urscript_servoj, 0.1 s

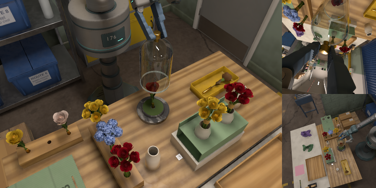R joints 3 11 114 0 12 0, 650 -34 442, 68 -4 -73, 5 100 0, 27. Torso joints 341. Base. Camera 1134 -400 883, -54 32 -78, 52 85 -1
servoj([0.0545, 0.1968, 1.9833, -0.0066, 0.2076, 0.0029])
rq_move(179)
set_torso([0.341])
set_base([0.000, 0.000, 0.0000])

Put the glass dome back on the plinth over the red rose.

servoj([0.0542, 0.2201, 2.0087, -0.0120, 0.1587, 0.0071])
rq_move(255)
